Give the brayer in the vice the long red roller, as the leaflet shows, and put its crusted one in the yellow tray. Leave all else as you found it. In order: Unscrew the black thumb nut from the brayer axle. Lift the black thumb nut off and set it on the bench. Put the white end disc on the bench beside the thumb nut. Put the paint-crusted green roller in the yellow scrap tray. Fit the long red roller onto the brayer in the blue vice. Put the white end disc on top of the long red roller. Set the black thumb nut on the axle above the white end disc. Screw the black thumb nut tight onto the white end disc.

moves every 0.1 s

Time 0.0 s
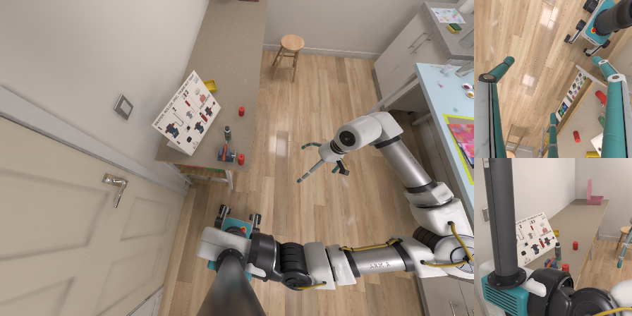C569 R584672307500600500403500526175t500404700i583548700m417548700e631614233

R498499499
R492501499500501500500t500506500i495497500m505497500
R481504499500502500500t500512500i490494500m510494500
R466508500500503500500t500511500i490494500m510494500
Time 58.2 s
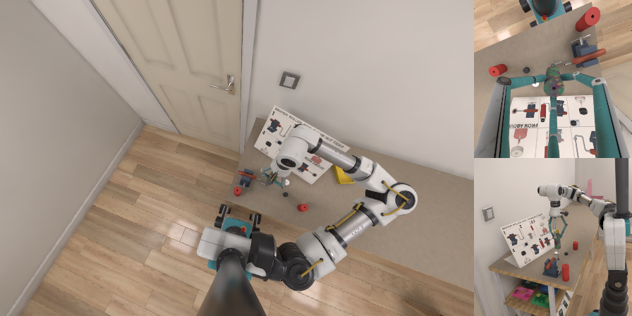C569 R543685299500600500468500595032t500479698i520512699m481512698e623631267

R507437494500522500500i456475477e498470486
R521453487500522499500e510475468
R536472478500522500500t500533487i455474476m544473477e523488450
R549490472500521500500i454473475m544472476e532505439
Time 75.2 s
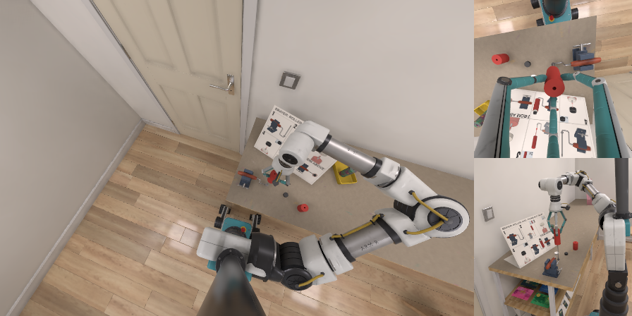C569 R543680298500600500448500585032t500479698i520513699m481512699e620607255

R499505499
R499505500
R499505500
R499505500
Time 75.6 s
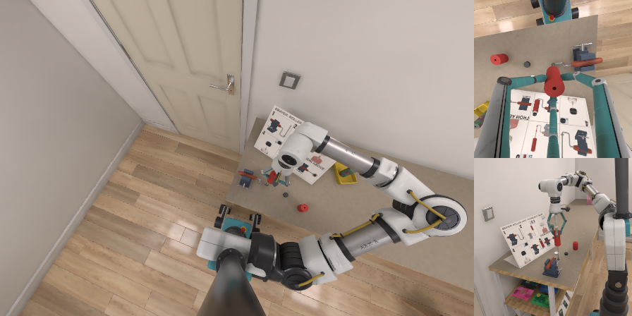C569 R543682298500600500448500585032t500479698i520513699m481512699e620608255

R498504499
hold
hold
hold
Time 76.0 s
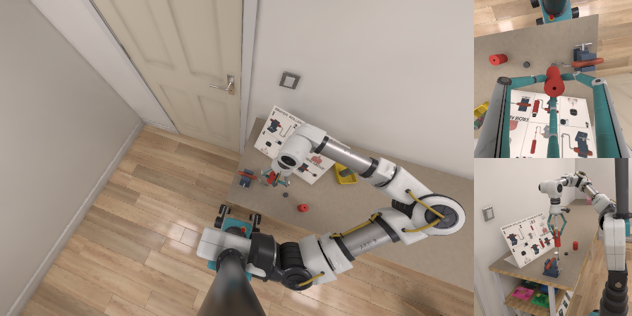C569 R543683298500600500448500585032t500479698i520513699m481512699e620609256

hold
R499510499
R499523499e505510502
R499537499e505513505
R499544500e505517508
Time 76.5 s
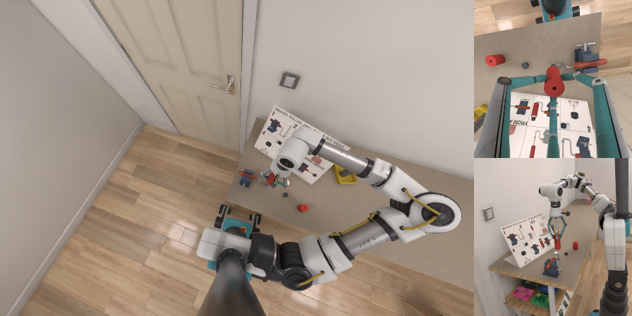C569 R543688298500600500448500585032t500479698i520513699m481512699e621611257

R499547499e505518509
R499546499
R498538499i461479482m539478481
R498530499
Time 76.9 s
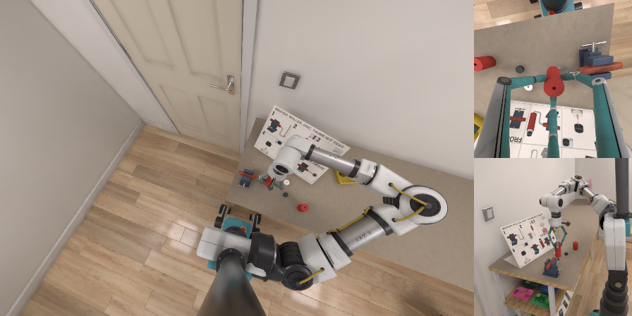C569 R543706298500600500448501585032t500479698i520512699m481512698e621616261

R498517500
hold
hold
hold
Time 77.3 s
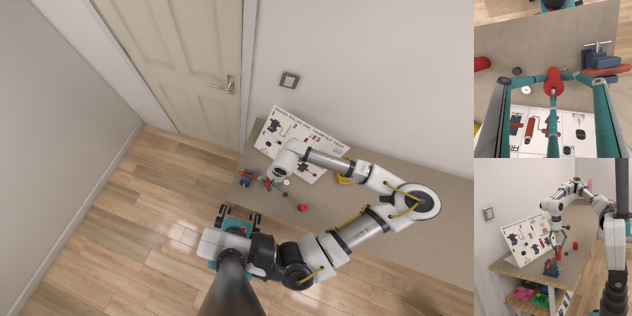C569 R543710298500600500448500585032t500479698i520512699m481512698e621618263

hold
R499500500500501500500t500514497i480489493m520489493
R499500500500502500500t500501500i500500501m500500501
R499500499500503500500t500499500i501501500m499501500
R499500499500504500500t500499499i501501500m499501500
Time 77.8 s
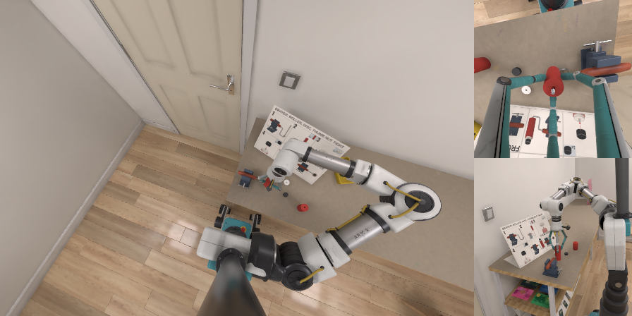C569 R543710298500600500449500586036t500476699i522513699m479512699e621619263

R499500499500504500500t500499499i501501499m499501499
R498498499500504500500t500498500i501501500m498501500
R498489499t500494501i504503500m495503500
R498477499500502500500m495502501e502491490
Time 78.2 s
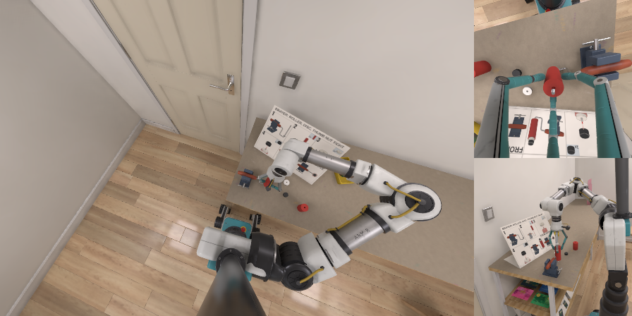C569 R543710298500600500453500588040t500474698i523514699m477514699e621618262

R499463500500502500500t500496501e500486487
R501452500500502500500t500498501e501482482
R508450501500502500500
R518456502500502500500i501500500
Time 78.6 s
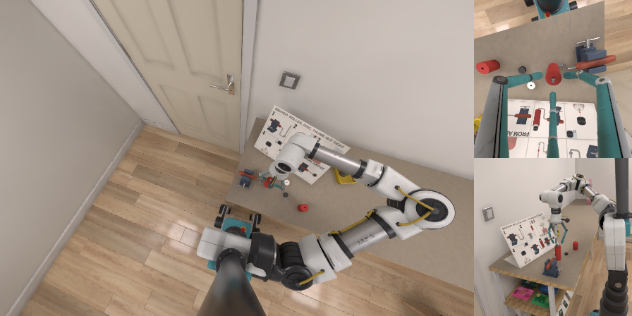C569 R543698298500600500455500589050t500469699i527516699m473515699e622613257

R531480503i501500501
R540507505500502499500
R543530505499502499500
R541542505e521530478
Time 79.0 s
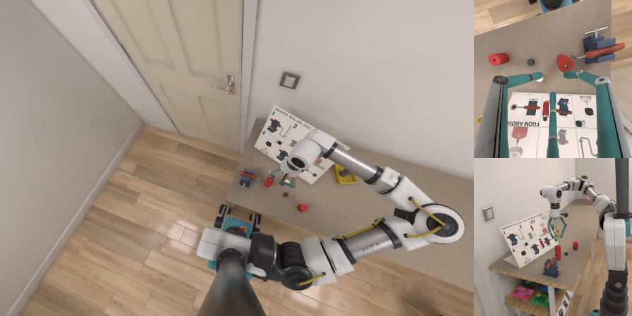C569 R554693300500600500457500590051t500468700i528516700m473515699e628618249

R537547505500502499500e518528480
R533550504
R529551503500502499500
R525550503500502500500
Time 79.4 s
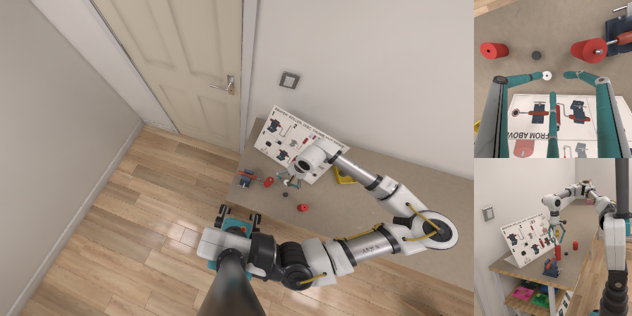C569 R567711302500600500459500591051t500468700i528516700m473515699e633627244

R519546502
R513539501501502500500
R506526500e503509496
Re501504498
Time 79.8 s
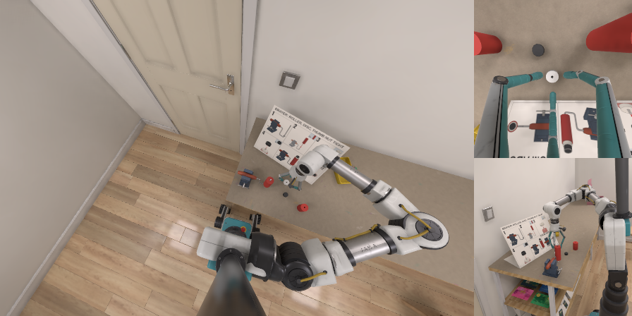C569 R573725303499600499461500592051t500468700i528516700m473515699e635634242

hold
R499499499500500499500
R499499499
hold
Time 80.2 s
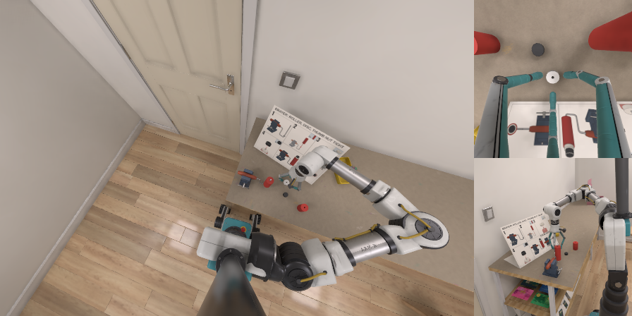C569 R573726303500600500461500592051t500468700i528516700m473515699e635633243

R499504500500498500500
R500512499500496500500
R500519499500493500500
R500520499500492500500
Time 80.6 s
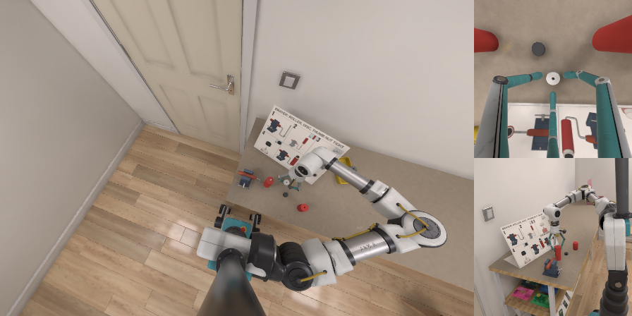C569 R573730303500600500457500591051t500468700i528516700m473515699e635635243

R499516499500493500500
hold
hold
hold
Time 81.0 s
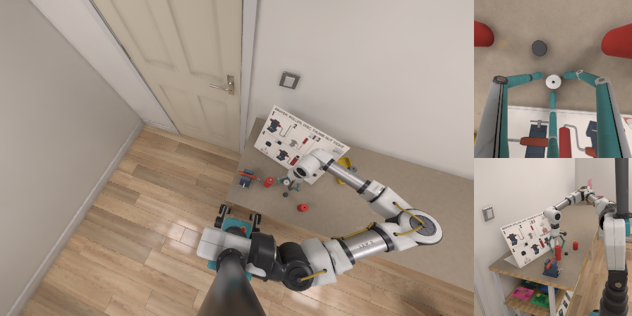C569 R573734303500600499452501588050t500468700i528516700m473515699e635637244

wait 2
Rt500503500i497498500m502499500
Rt500509500i492495500m507496500
Rt500501500i498498500m502499500
Rt500506498i492495498m508496498
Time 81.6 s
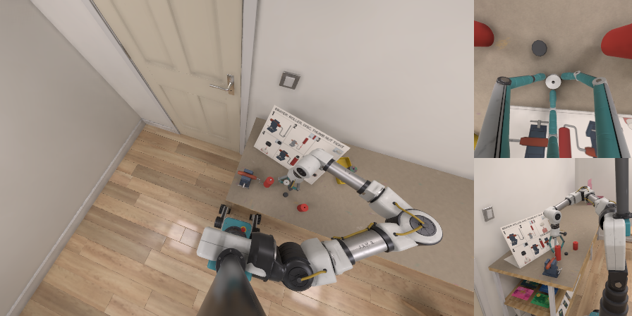C569 R573734303500600500452500588039t500474700i523513700m477513699e635637244

Rt500512497i486492496m514492496
Rt500517496i480489494m520489494
hold
hold
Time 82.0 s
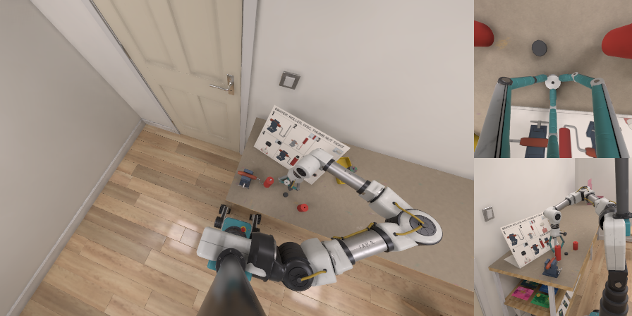C569 R573734302500600499452500588029t500479698i517511698m482510698e635637244

R498497500i485490494
R497489499501498500500
R496478499501497500500
R490465498500497500500e498486496
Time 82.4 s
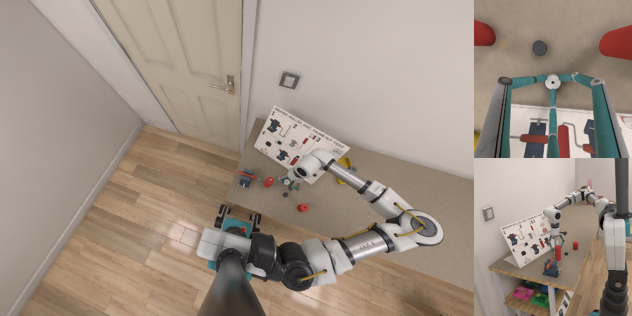C569 R573732302500600500451500587028t500479698i518510698m482510698e635636243

R484455497500497500500
R477448497500496500500
R473446496500496500500
R469445495499496500500e489474510
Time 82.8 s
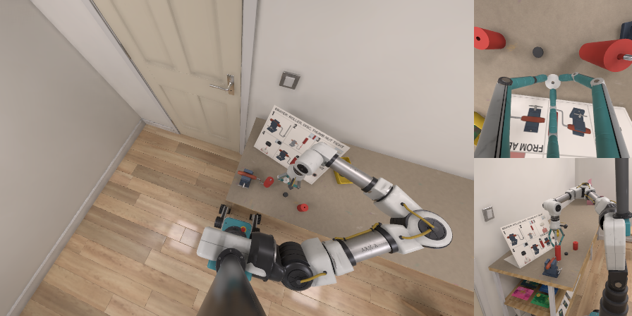C569 R567716302500600501447499585028t500479698i518510698m482510698e633629245

R466446495499496500500e487472512
R464447494499496499500e484471515
R462449494500496499500e483471515
R460452494500496500500e480471516
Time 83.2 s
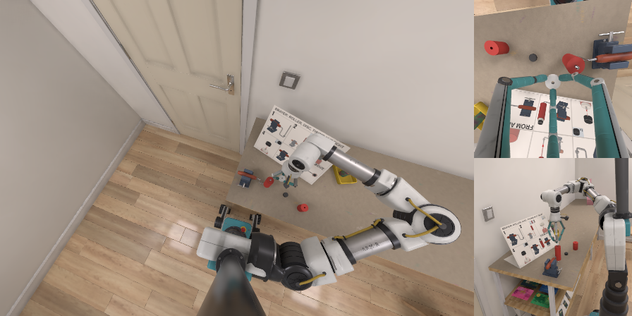C569 R557700300500600500444500583028t500479698i518510698m482510698e628619250

R459458493
R465478494500497501500
R473500496500497500500
R484515497500496500500
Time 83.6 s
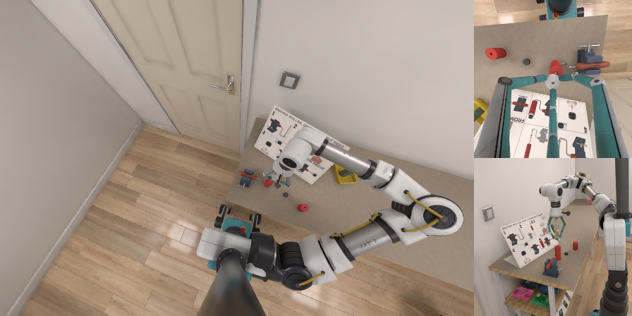C569 R545689299500600500440500580028t500479698i518510698m482510698e622611256

R492519498500496500500
R497514498
hold
hold
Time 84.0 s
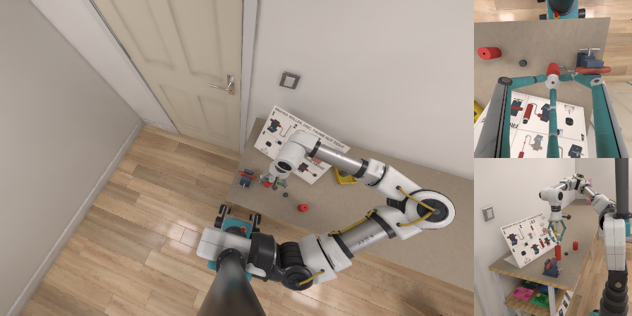C569 R543695298500600500438500578028t500479698i518510698m482510698e621613258

hold
hold
R498501499
R498502499
R498503499
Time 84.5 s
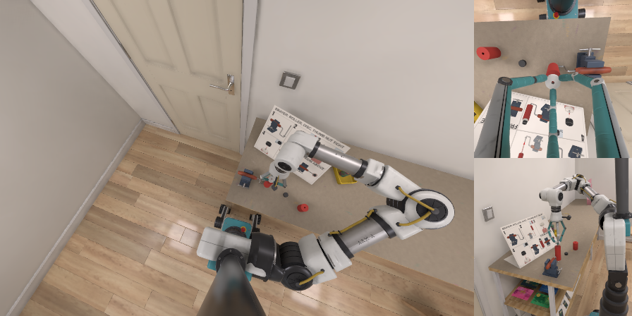C569 R543695298500600500438500578028t500479698i518510698m482510698e621613259

R498504499
R499504499
R499504499e502502498
R499503499e502502498
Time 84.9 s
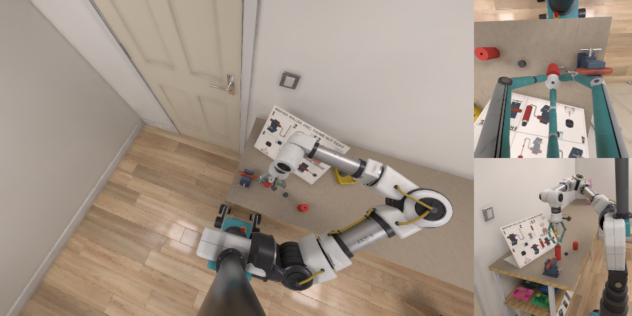C569 R543697298500600500438500578028t500479698i518510698m482510698e621614259

Ri485491495m517492494e502500497
hold
hold
hold
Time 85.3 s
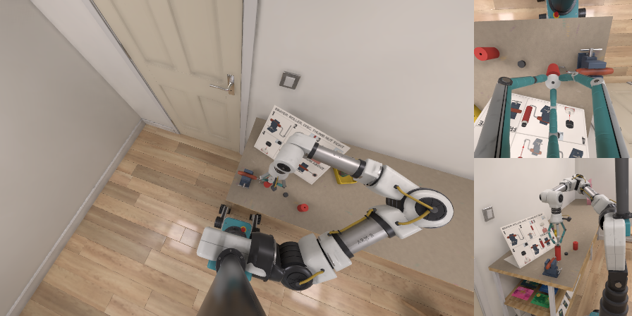C569 R543698298500600500438500578028t500479698i518511698m483511698e621613259

R499501500
R499503500
R499505500
R498507499
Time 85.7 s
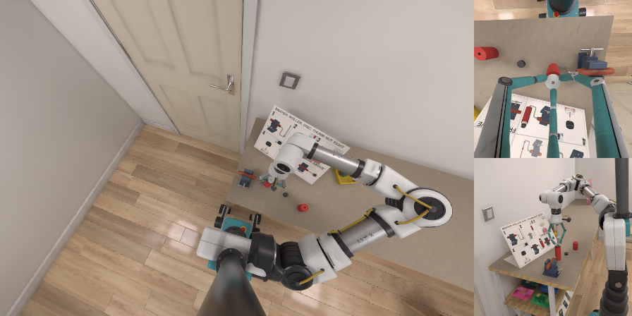C569 R543699298500600500438500578028t500480698i518511698m483511698e621614259

R498507499
R498507499
R499505499
hold
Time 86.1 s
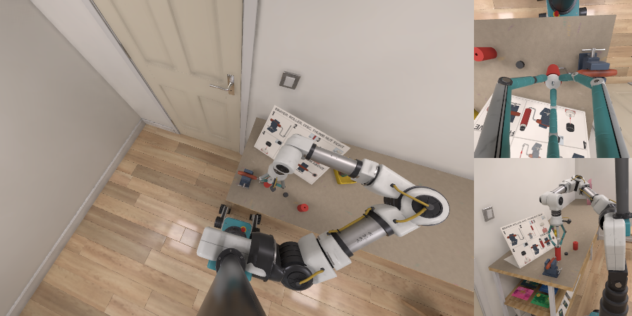C569 R543701298500600500438500578028t500480698i518511698m483511698e621615260

hold
hold
R498499500500501500500t500508498i488493496m512493496
R498499500500502500500t500503499i496498499m504498499
R499499500500503500500t500499500i501500500m499500500
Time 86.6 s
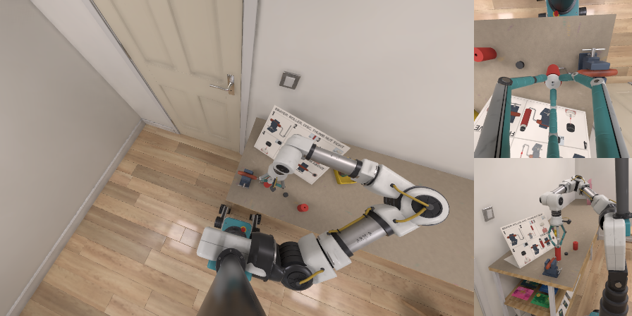C569 R543701298500600500438500579029t500479698i518511698m482511698e621615260

R499499499500504500500t500499500i501501500m499501500
R499499499500504500500t500499500i501501500m499501500
R499498499500504500500t500498500i502501500m498501500
R498489499500504500500t500497500i503501500m497501500
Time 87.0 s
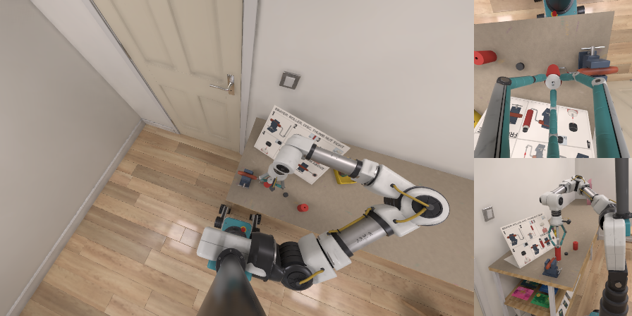C569 R543701298500600500442500581034t500477698i520512699m480512698e621615260

R499479499500504500500t500497500i503502500m497501500
R504467497500504500500t500497500i503502500m497501500e504490483
R511464493500504500500t500497501m498501501
R523481487500504500500i501500501m498501501
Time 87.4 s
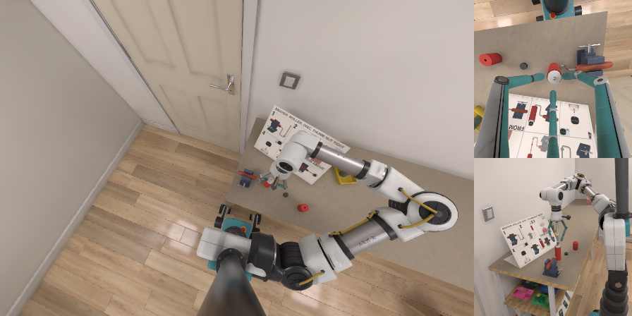C569 R544694298500600500445500584042t500473698i524514699m477514699e622612256

R532506482500504500500i501500501
R536528480500504500500e527529463
R536540481500504499500e526533465
R532545482500504499500e523533467
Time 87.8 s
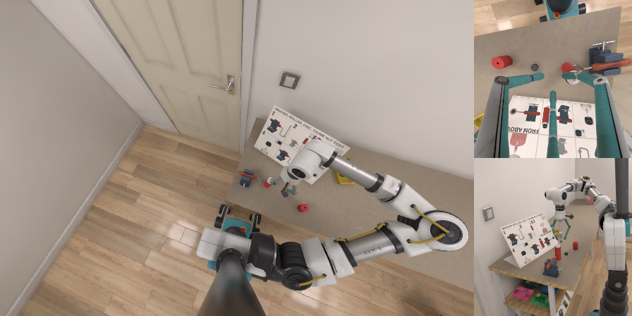C569 R555698292500600500450499586044t500471699i525514700m476514699e630619244

R530548483499504499500e521534469
R527548484500504500500
R524547485500504500500
R520543488500504499500
